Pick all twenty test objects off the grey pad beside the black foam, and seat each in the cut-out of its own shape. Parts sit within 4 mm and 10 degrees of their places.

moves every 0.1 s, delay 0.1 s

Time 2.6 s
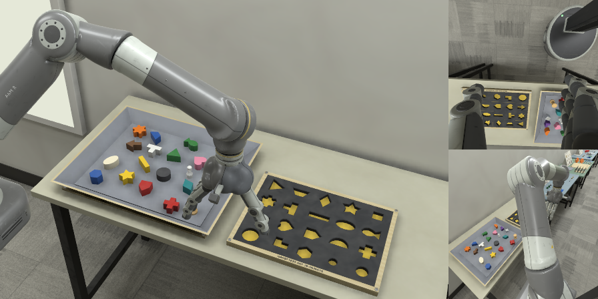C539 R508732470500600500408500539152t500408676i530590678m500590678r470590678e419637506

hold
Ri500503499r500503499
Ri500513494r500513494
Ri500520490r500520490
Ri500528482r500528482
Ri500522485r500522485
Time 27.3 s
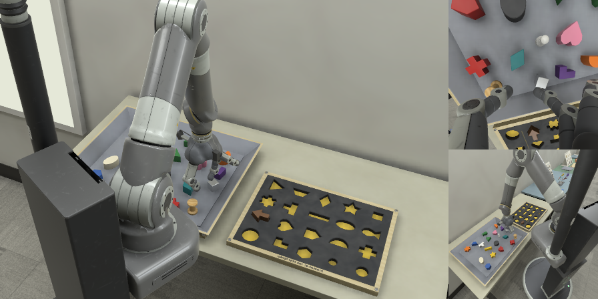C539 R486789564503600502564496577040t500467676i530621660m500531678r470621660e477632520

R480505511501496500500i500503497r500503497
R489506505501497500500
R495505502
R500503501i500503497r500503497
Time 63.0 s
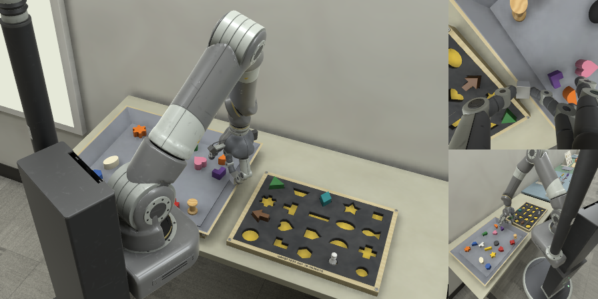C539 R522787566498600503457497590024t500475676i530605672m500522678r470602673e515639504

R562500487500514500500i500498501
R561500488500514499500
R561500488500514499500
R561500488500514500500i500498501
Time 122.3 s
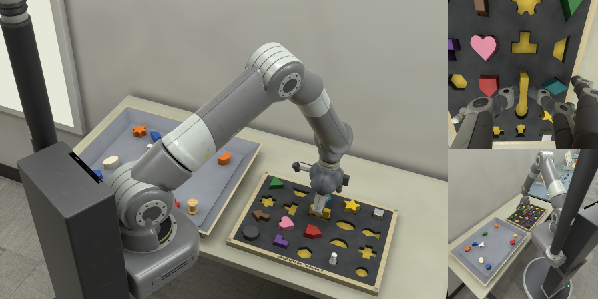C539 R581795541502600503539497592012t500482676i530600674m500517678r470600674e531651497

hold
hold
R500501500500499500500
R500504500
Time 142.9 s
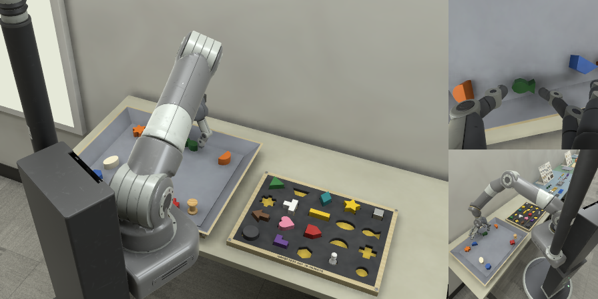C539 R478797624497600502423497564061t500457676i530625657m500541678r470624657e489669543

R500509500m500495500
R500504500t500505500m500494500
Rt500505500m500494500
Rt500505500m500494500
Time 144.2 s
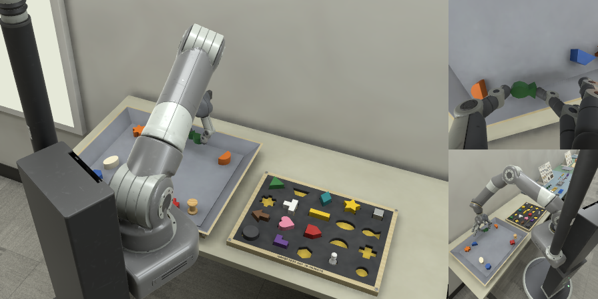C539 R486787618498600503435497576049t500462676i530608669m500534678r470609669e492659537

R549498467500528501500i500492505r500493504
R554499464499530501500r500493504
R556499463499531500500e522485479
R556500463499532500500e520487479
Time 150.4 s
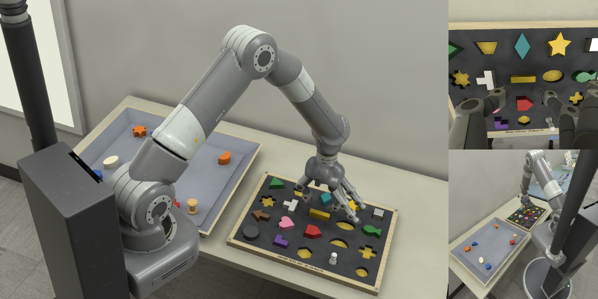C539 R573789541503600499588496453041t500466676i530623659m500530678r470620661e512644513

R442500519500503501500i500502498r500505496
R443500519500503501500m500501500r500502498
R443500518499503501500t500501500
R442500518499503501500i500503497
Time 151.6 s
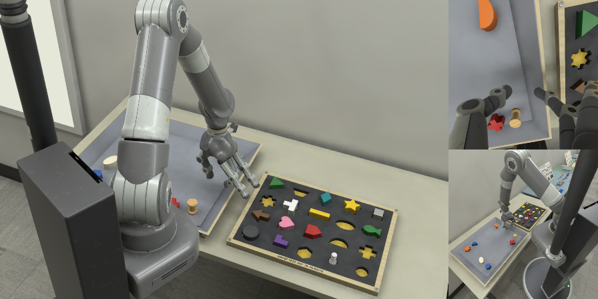C539 R496789568503600498580496440044t500465676i530622659m500532678r470625657e463636526

R443500518500503500500
R442500518500503500500
R442500519500503500500
R443500519500503500500e468507499
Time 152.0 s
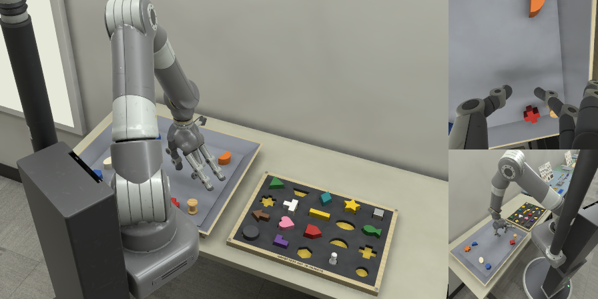C539 R470789577503600497576496436044t500465676i530622659m500532678r470625657e445639527

R443500518500503501500
R443500517501503501500
R442500518501504500500
R442500518500503500500
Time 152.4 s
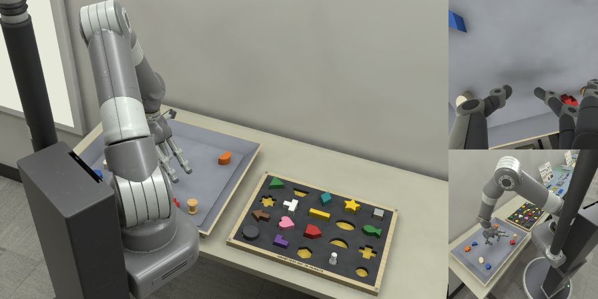C539 R444789586503600498573496432044t500465676i530622659m500532678r470625657e431644527

R443500518500503501500
R446500517500503501500
R454501515501502500500
R463503512501502500500
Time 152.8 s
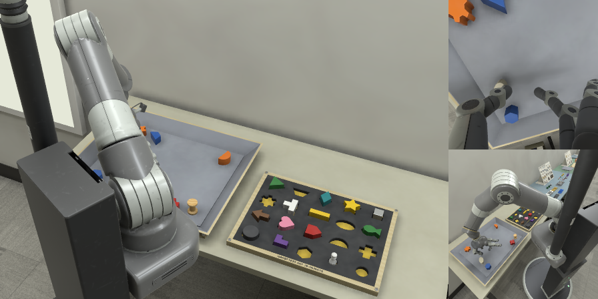C539 R420789594503600497569496428044t500465676i530622659m500532678r470625657e418651527

R476505507
R488506504
R495505502
R498502501
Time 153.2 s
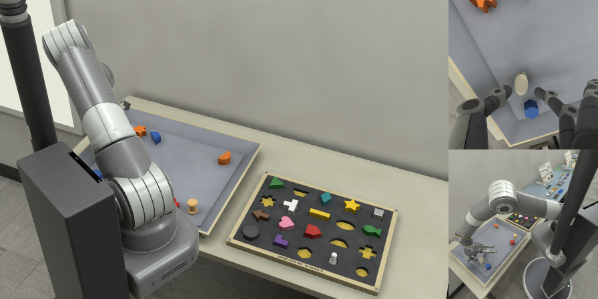C539 R410792598503600497568496427044t500465676i530622659m500532678r470625657e414656527

hold
R501500499
hold
hold
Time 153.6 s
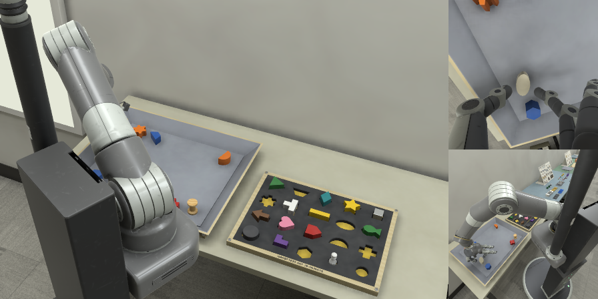C539 R410792598503600498568496427044t500465676i530622659m500532678r470625657e415656527

R501503500
R501506500500501500500
R501511500
R500515500t500505500i500503498m500495500
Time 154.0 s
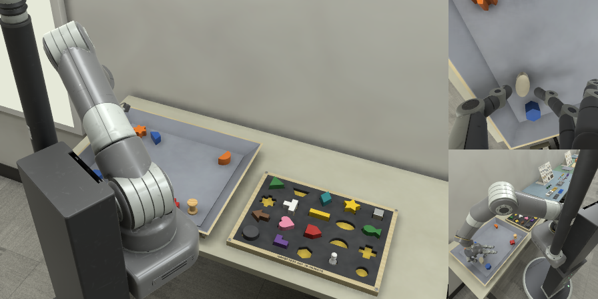C539 R410794598503600498568496427044t500465676i530622659m500532678r470625657e414657528

R500514500
R501509500t500505500m500495500
R501504499t500505500m500495500
Rt500505500m500495500
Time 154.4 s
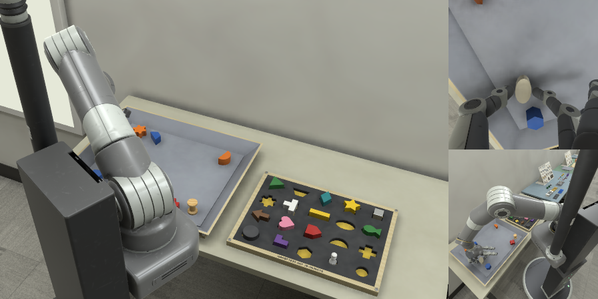C539 R411799598503600497568496426034t500470676i530624657m500528678r470625657e414660530

Rt500505500m500495500
Rt500502499i500499501m500497499r500499501
R500498500t500504498i500494505m500492497r500494505
R500494500i500493506r500493506
R501486499t500506498i500492506m500491497r500493506
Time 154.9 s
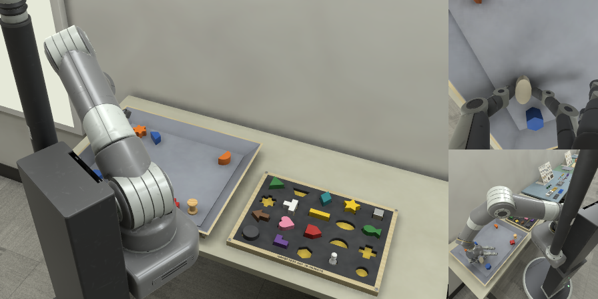C539 R410799598503600498568496426030t500472676i530622659m500525678r470622659e414659530

R504479498i500492506m500492498r500492506
R513476496500502500500i500492506r500492506
R524478493500504500500i500492505r500492506
R541486488500507500500i500492505r500492505
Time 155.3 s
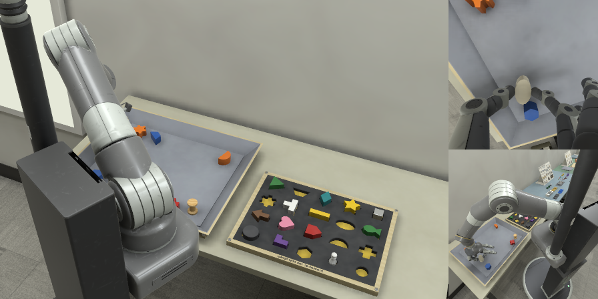C539 R414790596503600498566497425030t500472676i530612666m500525678r470613666e417651526

R556493483499510500500i500492505r500493504
R567497479499512500500i500493504
R572499478500512500500i500494504r500495503
R574499477500512500500r500495503
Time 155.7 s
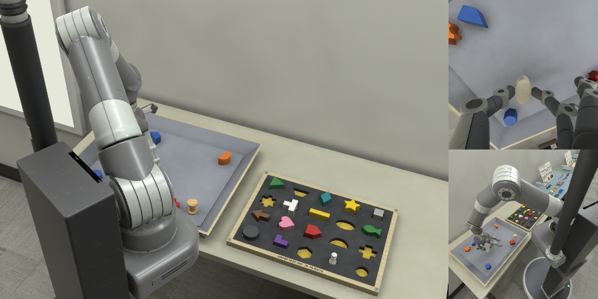C539 R440787588502600498553497415030t500472676i530603672m500525678r470605671e430642525

R575499476499513500500
R575500476499513500500
R575500477499513499500
R575500477500513499500
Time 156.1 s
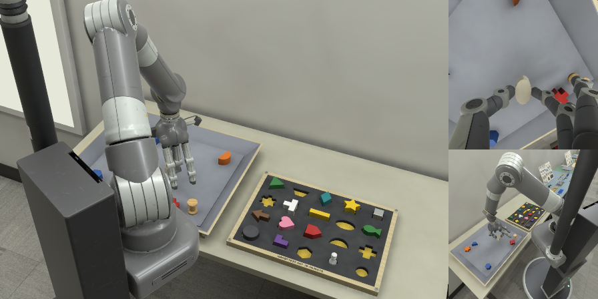C539 R473787576501600497536497407030t500472676i530601674m500525678r470601674e447638527

R575500477500513500500
R575499477500513500500
R575499477500513499500
R574500477499513499500e544505502
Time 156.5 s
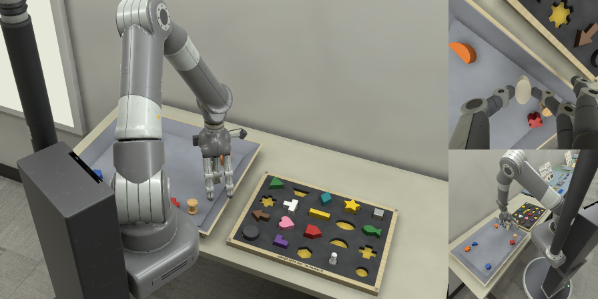C539 R507787565500600497516497401030t500472676i530601674m500525678r470601674e466638528

R574500477499513500500e546508501
R576500476500513500500e544510501
R575500476500513499500
R574499477500512499500
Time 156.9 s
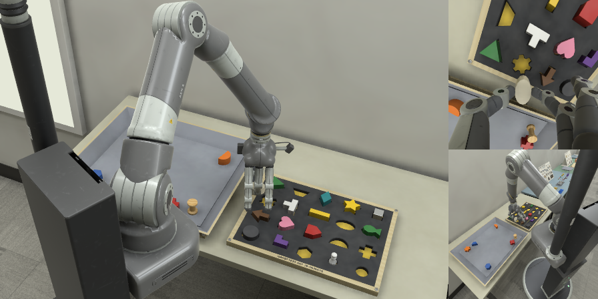C539 R540787553500600496496496400030t500472676i530601674m500525678r470601674e486643528

R574500477501512499500
R575500477501513499500
R573500477500513500500
R568501479500512500500
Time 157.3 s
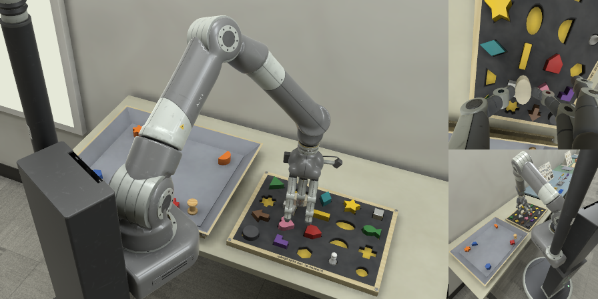C539 R573787542499600496476496403030t500472676i530601674m500525678r470601674e506653526

R561504481500510499500
R547509485501508499500
R531514490501505499500
R516515495500503499500
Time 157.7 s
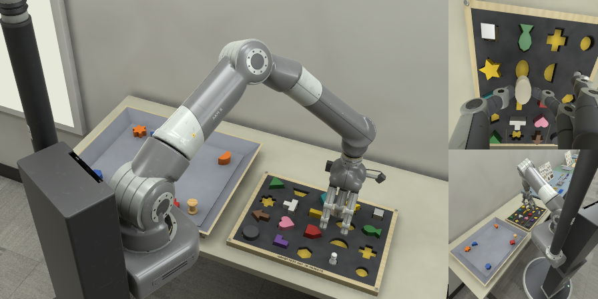C539 R597790533498600496463496407030t500472676i530601674m500525678r470601674e520665523

R506513499
R501509501
hold
R499501500501500499500
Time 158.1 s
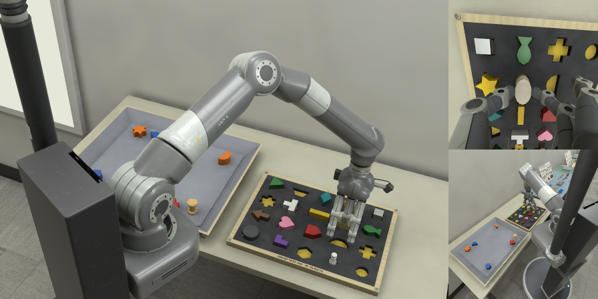C539 R600795532498600496461496408030t500472676i530601674m500525678r470601674e522668523

hold
R500500500
hold
hold
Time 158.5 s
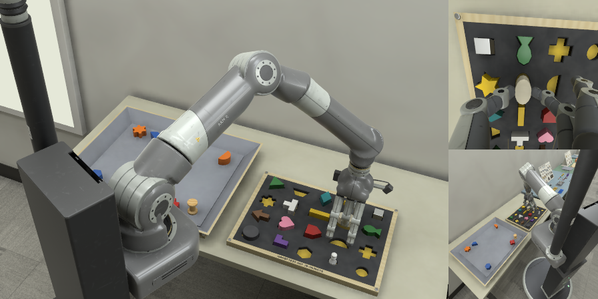C539 R600795532499600497461497408030t500472676i530601674m500525678r470601674e522668523

hold
R500502500
R500504500
R500505500
R500506500
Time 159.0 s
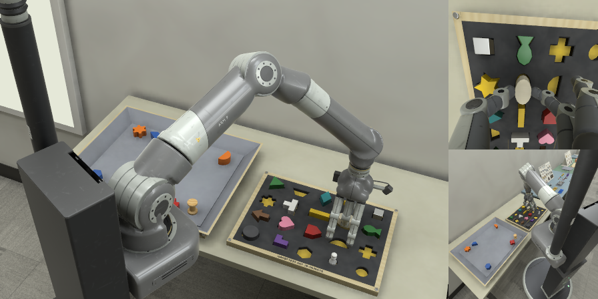C539 R600797533499600497461497408030t500472676i530601674m500525678r470601674e522669523

R500507500
R500507500
R500504500
R500501500
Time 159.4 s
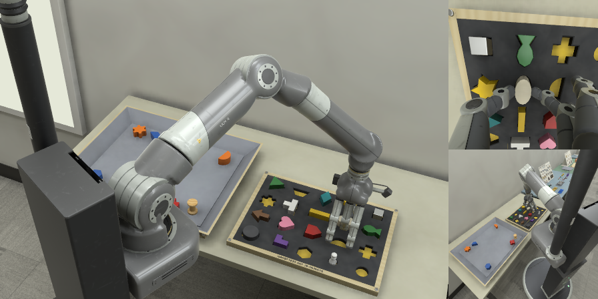C539 R600800533499600497461497408030t500472676i530601674m500525678r470601674e523671523

R499500500
hold
R500500500
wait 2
Rt500504499m500493498
R500501500t500501500m500498500
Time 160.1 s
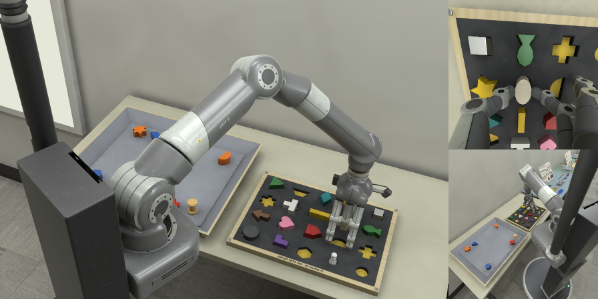C539 R600800533499600497461497408030t500472676i530601674m500525678r470601674e523671523

Rt500499500m500501500
Rt500497500m500502500
R500499500t500496500m500503499
R500495500t500499500m500499499
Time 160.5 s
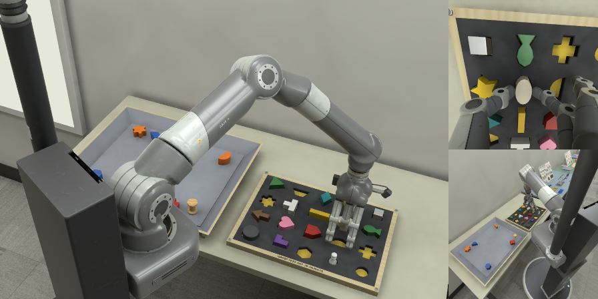C539 R600800533499600497461497408034t500471676i530601674m500528678r470601674e523671523

R499487501t500495500i500503498m500504500r500503498
R496480502t500493500i500513492m500508500r500513492
R488479507500498500500t500493500i500516490r500516490
R479482513499496500500t500495500i500516489m500505500r500516489
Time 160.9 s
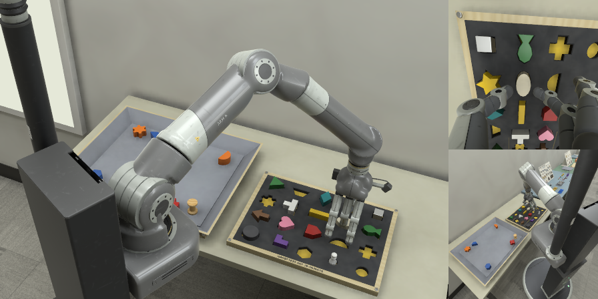C539 R598792534499600497462497408046t500465676i530611668m500534678r470611668e520665523

R467489520499494501500i500512490r500512490
R458496525500492501500i500509493r500509493
R453499528500491500500i500506495r500506495
R450499530499490500500
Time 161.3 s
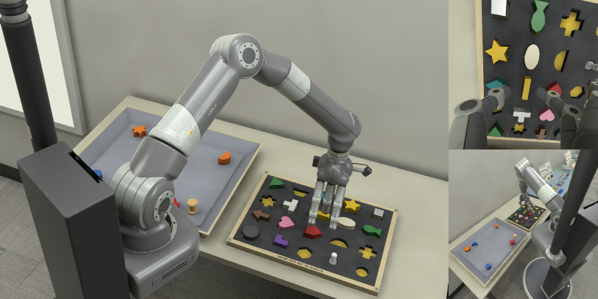C539 R581789545500600497473497404049t500463676i530624658m500535678r470624658e507657528

R448500531499490500500
R448500531500490500500
R449500531500490501500
R449500531500490501500
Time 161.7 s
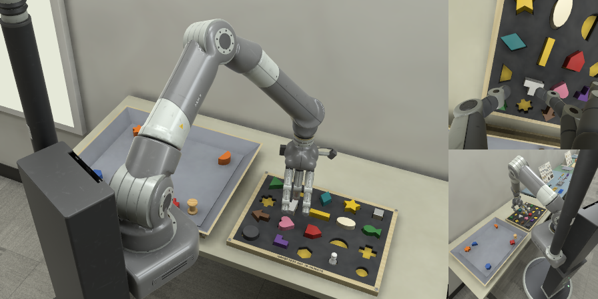C539 R558789560500600497488497401049t500463676i530624657m500535678r470624657e492652533

R448501531500490501500
R448500530500490500500
R449499530500491500500
R449500531500491500500
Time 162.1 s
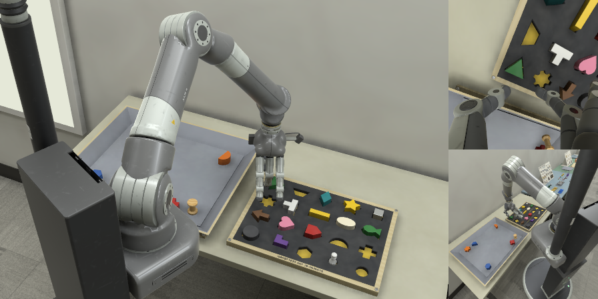C539 R535789574501600497504497400049t500463676i530624657m500535678r470624657e478650536

R450500531500490500500
R449500531500490501500e475502503
R448500530500490501500e476503503
R449500530500490500500e474505504
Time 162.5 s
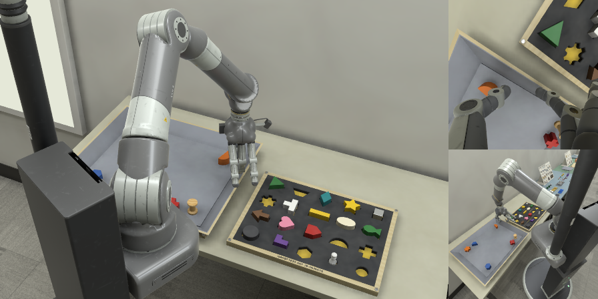C539 R513789589501600497519497402049t500463676i530624657m500535678r470624657e465651538

R449500531500490500500
R449500531500490500500
R449500530500490500500
R449500530500490500500
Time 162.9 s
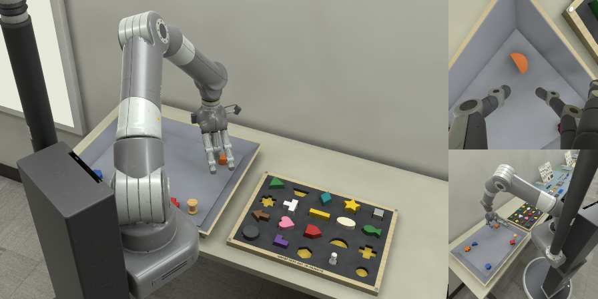C539 R490789603502600496534496406049t500463676i530624657m500535678r470624657e453655541

R449500531501490500500
R448500531501491501500
R449500530500491501500
R449500530500490500500
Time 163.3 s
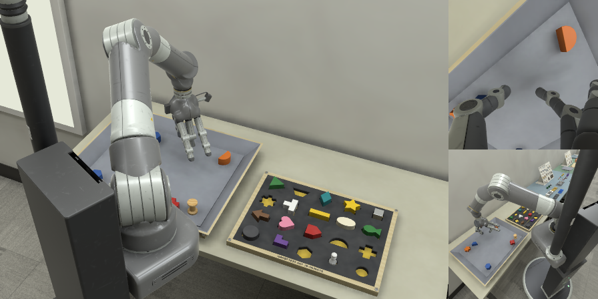C539 R467789618502600496548496412049t500463676i530624657m500535678r470624657e444663543

R449500531501490500500
R449500531501490500500
R450500530501490501500
R452501529501491501500
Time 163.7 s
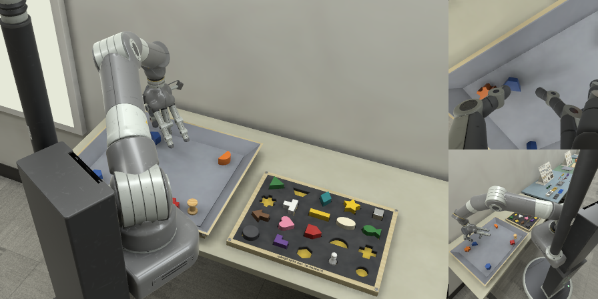C539 R445789632503600497561496421049t500463676i530624657m500535678r470624657e436675547

R459502525500492500500
R467503520500493500500
R479505513501496501500
R489506507
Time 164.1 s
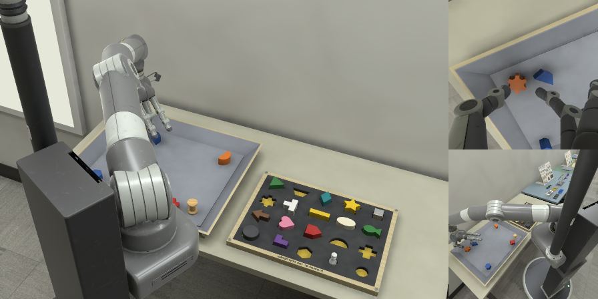C539 R430791642503600497568495427049t500463676i530624657m500535678r470624657e435692550

R495505503501499501500
hold
R500501500
hold
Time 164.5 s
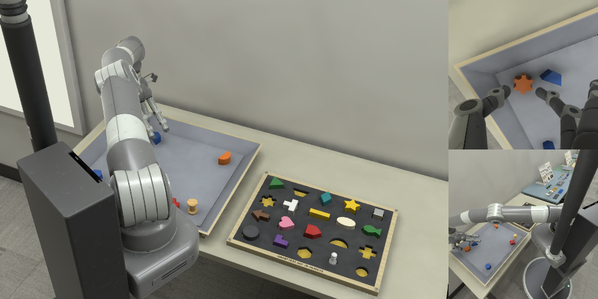C539 R429792643503600497569496428049t500463676i530624657m500535678r470624657e435694550

hold
hold
R500503500
R501507500
R501512500
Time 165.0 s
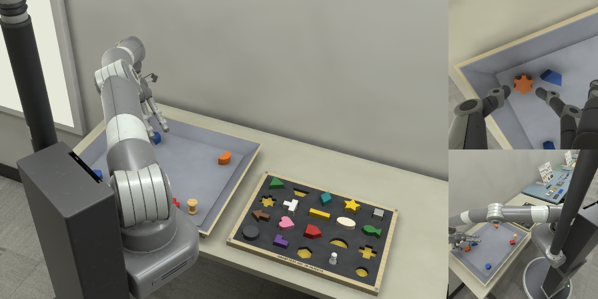C539 R429793643503600497569496428049t500463676i530624657m500535678r470624657e435695550

R501515500t500504500m500496500
R501514499t500505500m500495500
R500510499
R500504500t500505500m500495500
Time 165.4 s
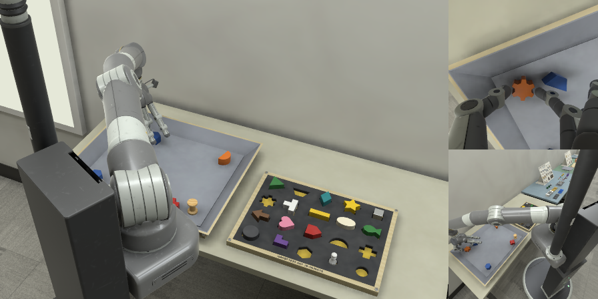C539 R429799642503600497569496428043t500466676i530624657m500532678r470624657e436699551

Rt500504500m500495500
Rt500504500m500495500
Rt500501500m500497499
R500498500t500504499i500495504m500493498r500494505
R500494500i500493506r500493506
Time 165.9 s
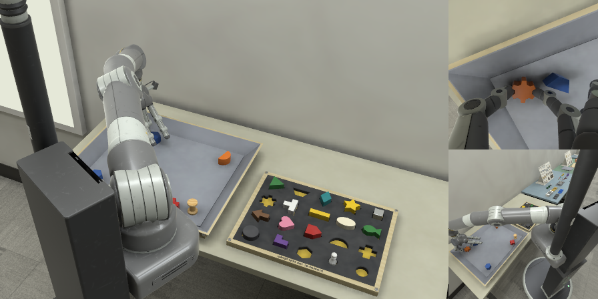C539 R429800642503600497569496428037t500468676i530624657m500529678r470624657e436699551

R501486499t500506499i500493506m500492498r500493506
R503479498500499500500i500492506r500492506
R508476494500497500500i500492506r500492506
R515478489500494500500i500492506r500492506
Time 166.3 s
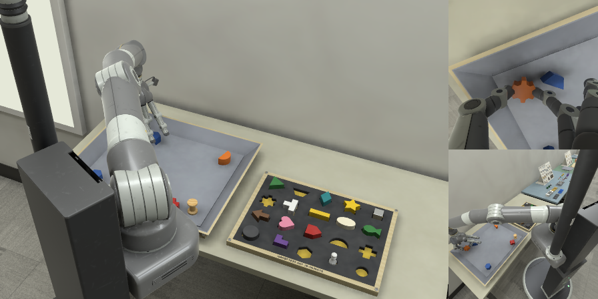C539 R430793642502600498570497429036t500469676i530615665m500528678r470615665e435690550

R527484481500490500500i500492505r500492505
R537492473499487500500
R544497468499485500500
R548499465499483500500i500495503r500496502
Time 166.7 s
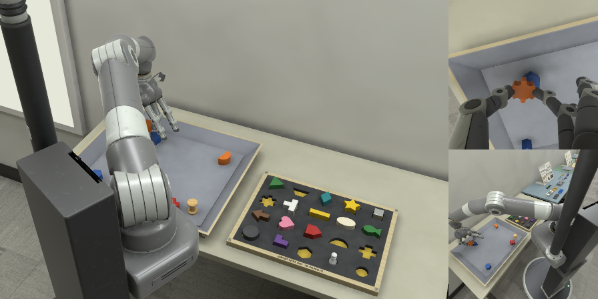C539 R443788632502600499581497442036t500469676i530606671m500528678r470606671e438670545

R549499464499483500500i500494503r500495503
R549499464500483499500
R549500465499482499500
R549500465499482500500
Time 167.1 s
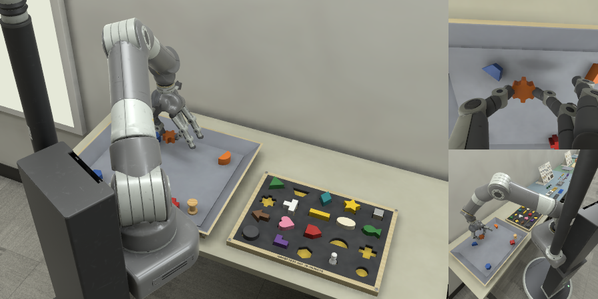C539 R465787615503600500594497466036t500469676i530600674m500528678r470602673e450655540

R550499465499483500500
R550499464499483500500
R549499464499483500500
R550500465499483500500
